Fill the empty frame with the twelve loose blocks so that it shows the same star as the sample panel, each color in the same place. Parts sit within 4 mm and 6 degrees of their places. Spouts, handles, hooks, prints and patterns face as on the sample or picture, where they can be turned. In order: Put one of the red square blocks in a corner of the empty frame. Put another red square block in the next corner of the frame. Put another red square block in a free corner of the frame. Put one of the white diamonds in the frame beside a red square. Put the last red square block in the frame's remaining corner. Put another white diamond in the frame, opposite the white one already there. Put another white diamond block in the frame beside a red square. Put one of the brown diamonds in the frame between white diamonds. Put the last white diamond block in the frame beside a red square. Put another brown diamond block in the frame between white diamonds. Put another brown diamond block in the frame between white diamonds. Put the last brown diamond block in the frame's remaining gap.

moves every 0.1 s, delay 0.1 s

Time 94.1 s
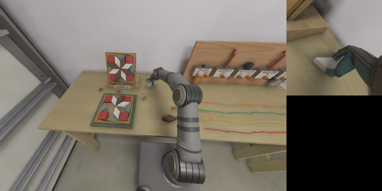C550 R524645412500600500489500599036t513515604i518563605m503564605e547572314

R496459493500501500500i500490499
R486453481500502500500
R476454467500503500500
R466466453500503500500
R461478445499503500500
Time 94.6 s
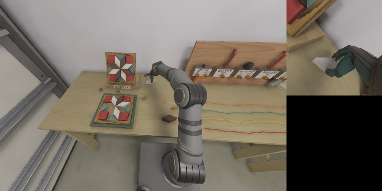C550 R520631407500600500491500600035t513515604i518563606m503563605e545565307

R458490441499503500500
R457495441499503500500
R454498441500503500500
R452499443500503500500
R449499446499503500500
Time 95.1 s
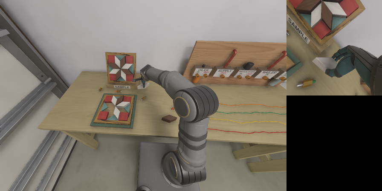C550 R503625384500600500495500600035t513515604i518563606m503563605e538553290

R446499450499503500500
R443499454499503500500
R440498457500503500500
R437498461500503500500
R435498463500503500500
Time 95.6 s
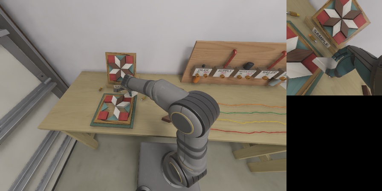C550 R480625364500600500500500600035t513515604i518563606m503563605e533551282

R434499465499503500500
R435501466499503500500e469516513
R439507469500503500500
R446513473
R462519481500502501500
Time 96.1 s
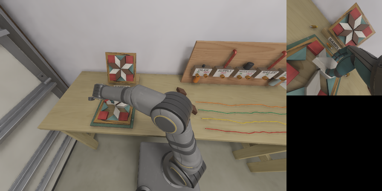C550 R456625350501600500504500600035t513515604i518563606m503563605e521556286

R479522489
R492519495
R498512499
R500506500
hold
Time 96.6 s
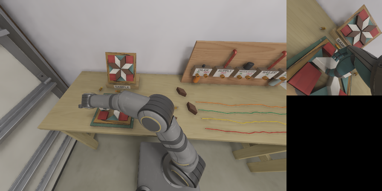C550 R443633344500600500506500600035t513515604i518563606m503563605e514561288

R502501501
hold
hold
hold
R501501500502501499500
R501504501503501499500
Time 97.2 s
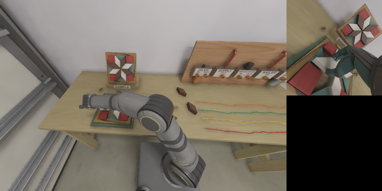C550 R443634344500600500506500600035t513515604i518563606m503563605e513561288

R501508501
R501511501
R501513500
R501513500
R500510500
